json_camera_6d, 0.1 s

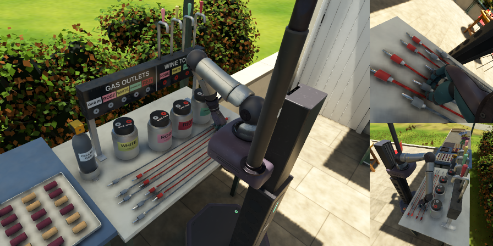R 205 31 1549, -14 66 74, 67 62 -42, 14, tips 14 31 125, 24 61 125, 7 58 126, -10 41 66, -22 39 60. Base. Camera 993, 5 -78 -62
{"arm": {"position": [0.205, 0.031, 1.549], "rotation": [0.733, -0.435, 0.523, 0.666, 0.617, -0.420], "gripper": 0.014, "thumb": [0.014, 0.031, 0.125], "index": [0.024, 0.061, 0.125], "middle": [0.007, 0.058, 0.126], "ring": [-0.010, 0.041, 0.066], "little": [-0.022, 0.039, 0.060]}, "base": [0.000, 0.000, 0.000]}

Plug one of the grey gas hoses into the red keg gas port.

{"arm": {"position": [0.205, 0.032, 1.551], "rotation": [0.732, -0.437, 0.522, 0.666, 0.619, -0.416], "gripper": 0.000, "thumb": [0.015, 0.041, 0.122], "index": [0.023, 0.056, 0.124], "middle": [0.007, 0.055, 0.124], "ring": [-0.010, 0.041, 0.065], "little": [-0.021, 0.040, 0.059]}, "base": [0.000, 0.000, 0.000]}
